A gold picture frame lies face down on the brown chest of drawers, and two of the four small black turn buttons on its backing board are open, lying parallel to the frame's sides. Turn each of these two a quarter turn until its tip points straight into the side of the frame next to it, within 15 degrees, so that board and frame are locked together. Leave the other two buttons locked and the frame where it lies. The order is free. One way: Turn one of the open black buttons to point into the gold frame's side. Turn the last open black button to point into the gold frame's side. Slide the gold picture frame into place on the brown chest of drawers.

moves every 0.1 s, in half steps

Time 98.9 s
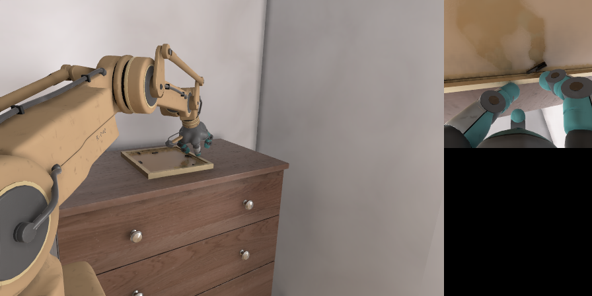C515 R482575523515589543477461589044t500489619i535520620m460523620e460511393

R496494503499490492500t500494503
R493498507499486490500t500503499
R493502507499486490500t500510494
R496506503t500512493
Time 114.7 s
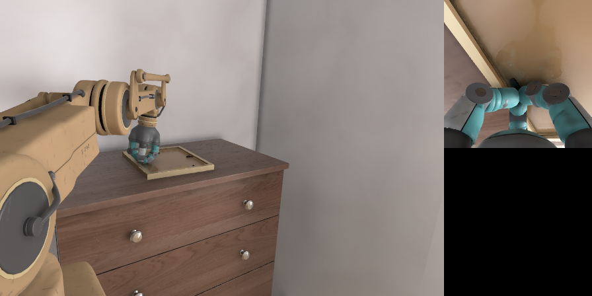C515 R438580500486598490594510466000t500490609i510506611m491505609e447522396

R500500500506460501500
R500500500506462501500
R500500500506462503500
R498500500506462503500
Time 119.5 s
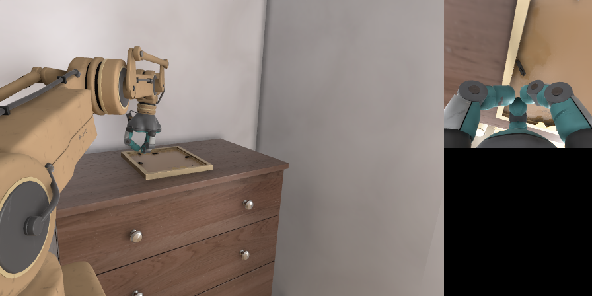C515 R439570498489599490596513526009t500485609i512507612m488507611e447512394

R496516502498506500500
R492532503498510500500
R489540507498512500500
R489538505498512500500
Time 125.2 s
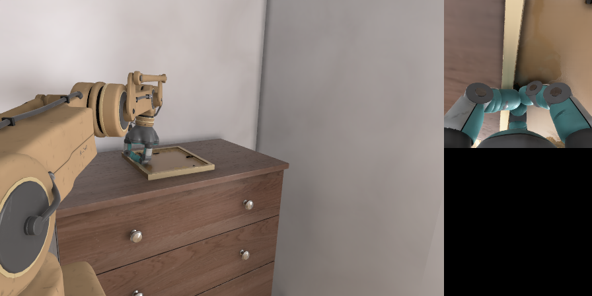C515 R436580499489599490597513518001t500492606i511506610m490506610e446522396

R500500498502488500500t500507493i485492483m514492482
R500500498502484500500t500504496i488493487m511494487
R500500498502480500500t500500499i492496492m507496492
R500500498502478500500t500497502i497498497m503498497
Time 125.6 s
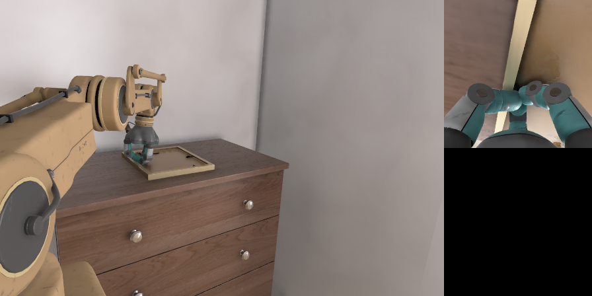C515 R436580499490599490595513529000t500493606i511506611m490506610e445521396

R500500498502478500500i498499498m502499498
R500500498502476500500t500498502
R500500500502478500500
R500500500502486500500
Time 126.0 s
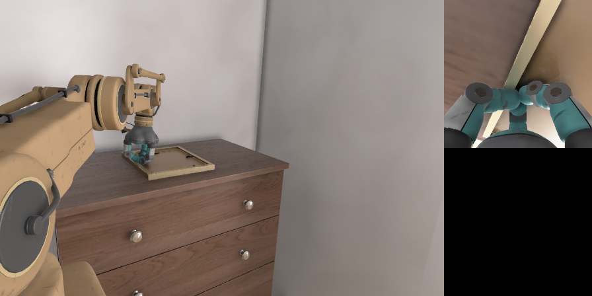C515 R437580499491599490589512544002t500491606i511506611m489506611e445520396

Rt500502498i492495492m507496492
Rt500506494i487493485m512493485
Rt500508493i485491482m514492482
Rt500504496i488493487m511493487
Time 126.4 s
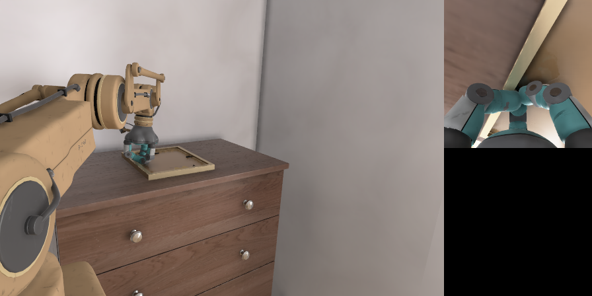C515 R437580499491599490588512546000t500493605i511506611m490506610e445519396

R500500498500498500500t500501500i492496492m508496492
R500500498500488500500t500497502i497498497m503498497
R500500498502478500500t500497503i498499498m502499498
R500500500502472498500
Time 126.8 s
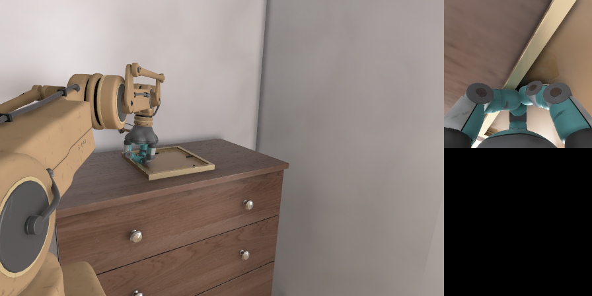C515 R437580499492599490584512553001t500492606i511506611m490506610e445519396

R500500498502468498500
R500502498502464498500t500502498i492495492m507496492
R500502498504462498500t500506494i487492485m512493485
R500502498502464498500t500507493i485491482m515492482
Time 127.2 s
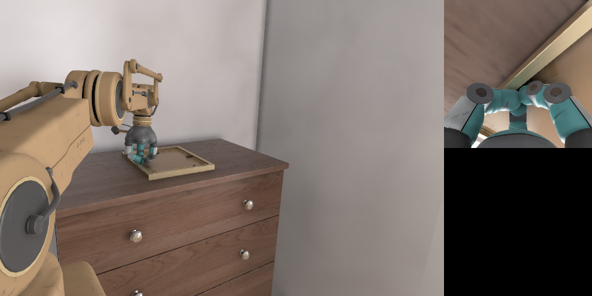C515 R437581499496599491568510573000t500493605i511506610m489506610e444517395

R500500500502466500500t500504496i489493487m511493487
R500500500502468500500t500500499i492496492m508496492
R500500498502472500500t500497502i497498497m503498497
R500500498500478500500t500497503i498499498m502499498
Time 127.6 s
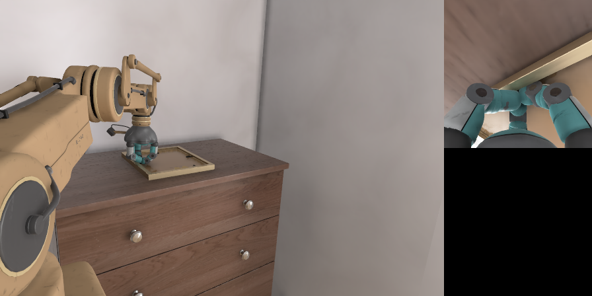C515 R437581499498600491549508587001t500492605i511506611m490506610e444516395

R500500500500484500500
R500502500500490500500t500500501i495497496m504497496
Rt500504497i490494489m510494489
Rt500507493i485492482m515492482
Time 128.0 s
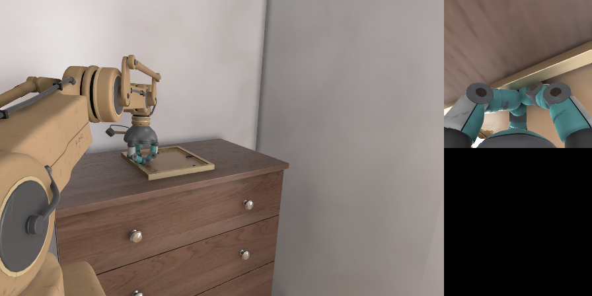C515 R437580499499600491542509590001t500492606i511506611m489506610e443516395

hold
Rt500506494m515491482
R500500500
R502500502
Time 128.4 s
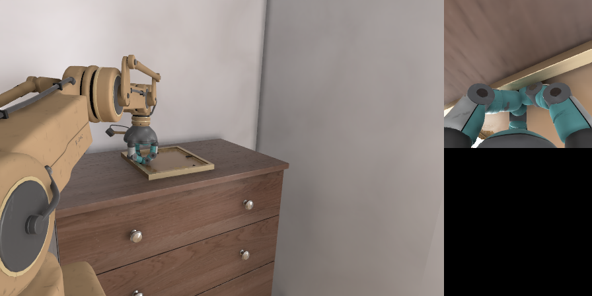C515 R437580499499600491542509590000t500494605i511506611m490506610e443516395

R501500506502500502500t500506494
R501500508504500502500
R499500510504500502500t500506495i486492484m514492483
R499500512504500502500t500503497i490494489m510494488
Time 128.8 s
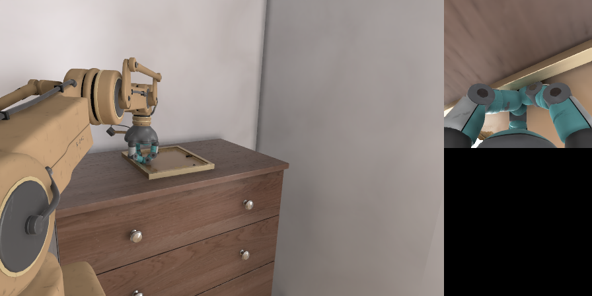C515 R437580500497600493542508590000t500494606i511506611m490506610e444518395

R499500512504500502500t500499500i494496494m506497494
R501500510504500502500t500497501i497498497m502499497
R501500508
Rt500498501
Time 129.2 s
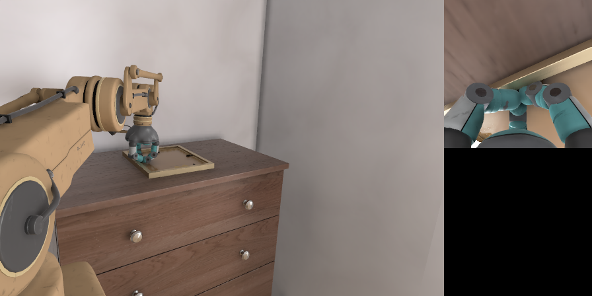C515 R437580502496600495542506590001t500492606i511506611m490506610e444522396

R500500502502500500500
hold
hold
Rt500501500i494497495m505497495
Rt500505496i489494488m511494488
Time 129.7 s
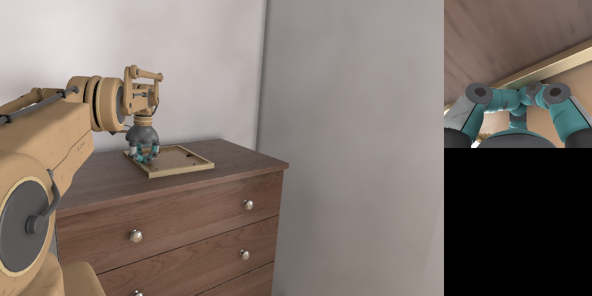C515 R437580502495600496543506590001t500492606i511506611m490506610e444521396

Rt500502500i492495492m508496492
R500496500t500486508i505503501m494503502
R500494500t500468513i520511507m479512508
R500490500t500465512i524514508m475515509
R498488498t500466510i523513507m475515507
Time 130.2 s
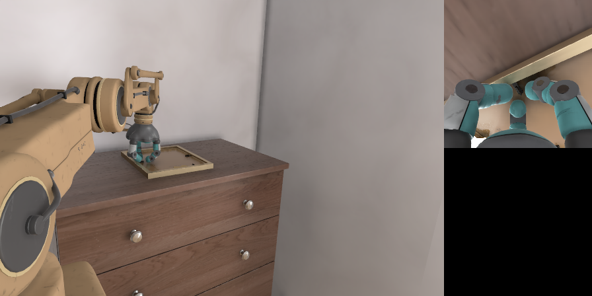C515 R438579503495600496543506590030t500477613i523513616m477513616e444521396

R497484494t500471506i517510503m484509503
R497476490t500474503i510506501
R497468488t500486501
R500458486t500501500
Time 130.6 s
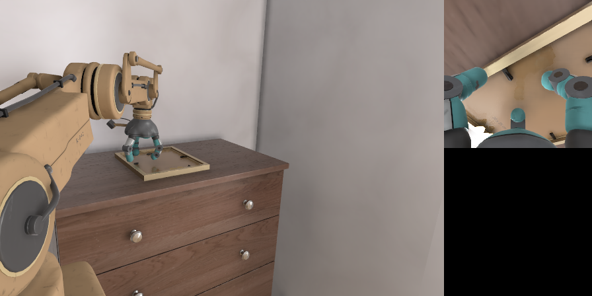C515 R437574501495600496542506590074t500446619i538522619m462522619e444514395

R502446482t500508500
R501436476t500508500
R501432474t500505500
R501432476
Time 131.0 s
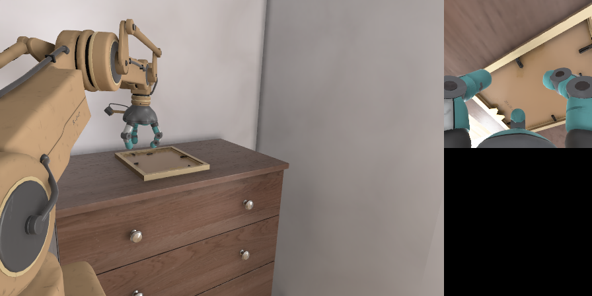C515 R437562497495600496542505590070t500453619i539523619m461522619e444500390

R501434478
R500442480
R500454482
R501472488
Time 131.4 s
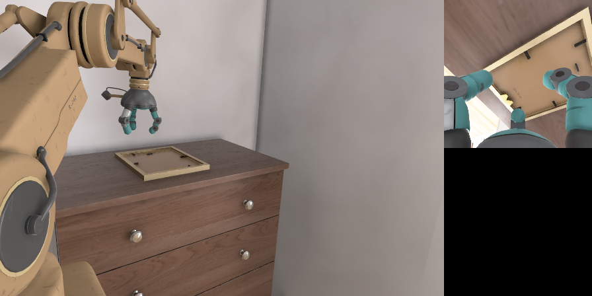C515 R437550492495600496542506590070t500454619i539523619m461522619e445490386

R500488496
R500496500
hold
hold
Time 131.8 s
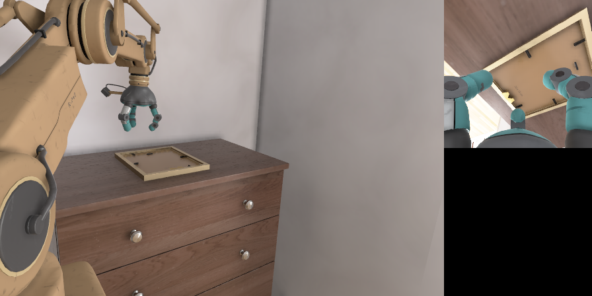C515 R437548492495600496542506590070t500454619i539523619m461522619e445490385

R495506491500506500500
R490516483500514498500
R481530472500524496500
R476544465502532496500
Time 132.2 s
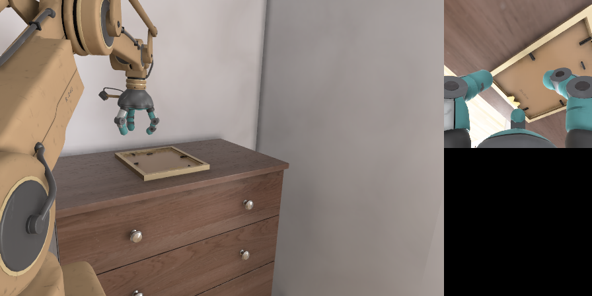C515 R435552489497600497551505586070t500454619i539523619m461522619e443485383

R473556460502538496500
R471564458502538496500
R473570458500536496500
R476568463500534496500
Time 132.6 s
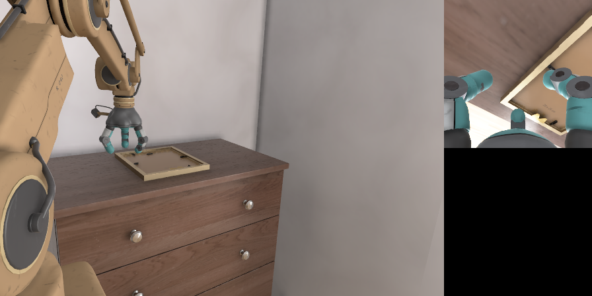C515 R429565480499600499572501569070t500454619i539523619m461522619e441479378

R481562474500526498500
R486556482500516498500
R493546491500508500500
R498536496
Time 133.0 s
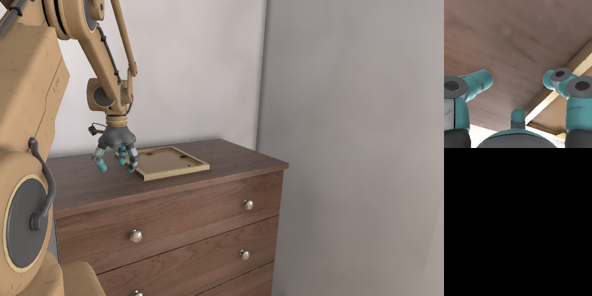C515 R426578476500600500581500558070t500454619i539523619m461522619e439481379

R504522500
R505512505
R505504509
R505500511
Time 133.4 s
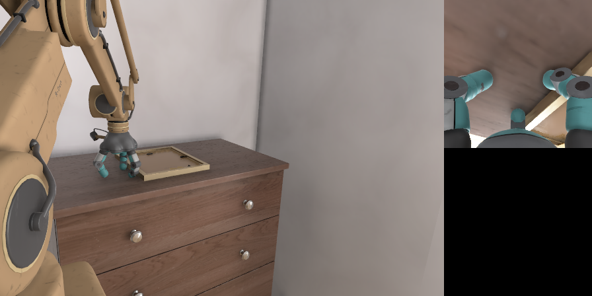C515 R427581477500600500581500558070t500454619i539523619m461522619e439483381

R507500511
R509500511
R510500515
R510498517
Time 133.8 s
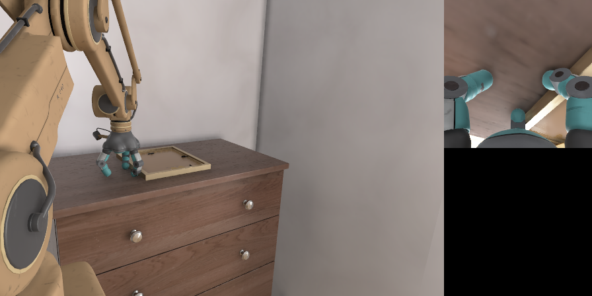C515 R428581480500600500581500558069t500454619i539522619m461522619e439485382

R510498515
R510500513m499500499
R508500513
R508500513
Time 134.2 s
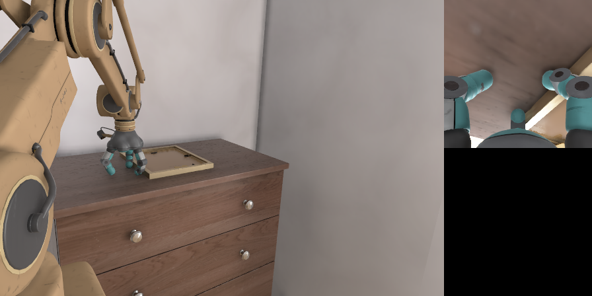C515 R430581483500600500581500558069t500454619i539522619m461522618e440488384

R507500509i502501500
R505500507
hold
hold
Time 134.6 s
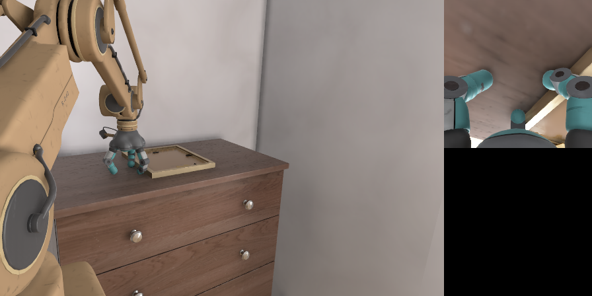C515 R431581484500600500581500558070t500454619i539523619m460523619e441489385

Rm499500501
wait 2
R495498495
R491496489
R486488484
R484478482i499500500m501500500
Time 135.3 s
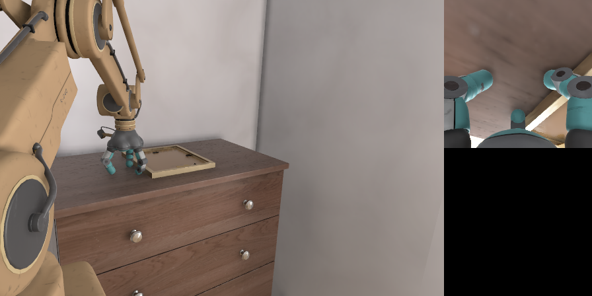C515 R430580483500600500581500558071t500454619i540523619m460523619e440487384

R486460482
R490442485
R492422485
R495412487
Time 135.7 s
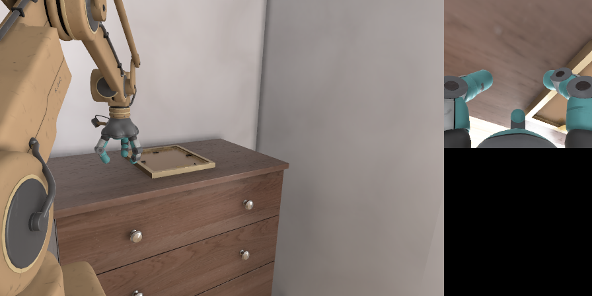C515 R427569479500600500581500558070t500454619i539523619m461523619e439480379

R497412490
R499418492
R501436494
R502456496
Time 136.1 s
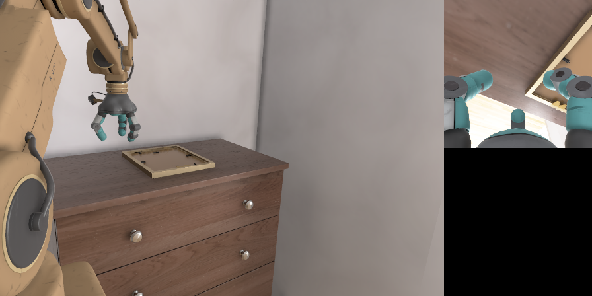C515 R427552478500600500581500558070t500454619i539523619m461523619e440473373

R502476498
R500492500
hold
hold
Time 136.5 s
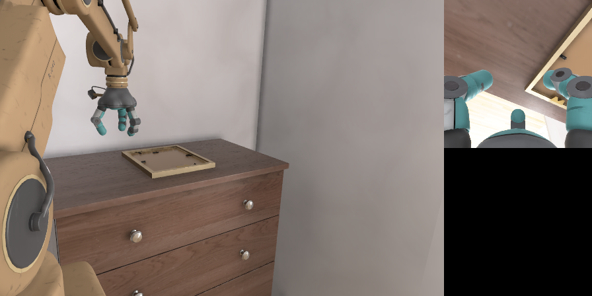C515 R427549478500600500581500558070t500454619i539523619m461523619e440472372

hold
hold
hold
hold
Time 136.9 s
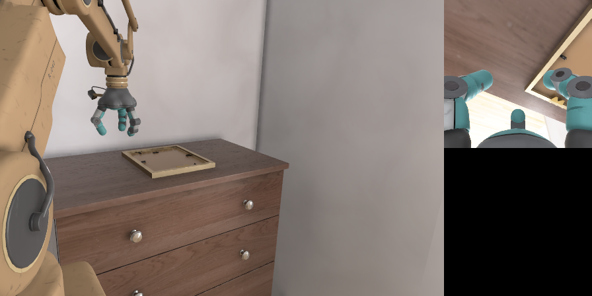C515 R427549478500600500581500558070t500454619i539523619m461523619e440472372

hold
hold
hold
hold
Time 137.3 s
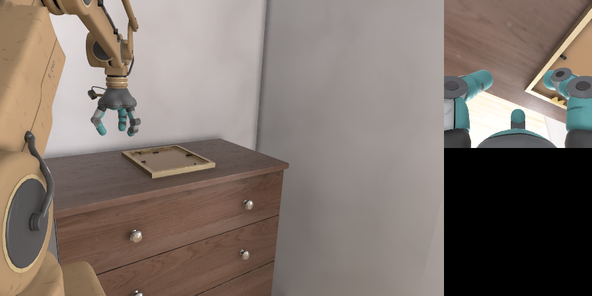C515 R427549478500600500581500558070t500454619i539523619m461523619e440472372

done
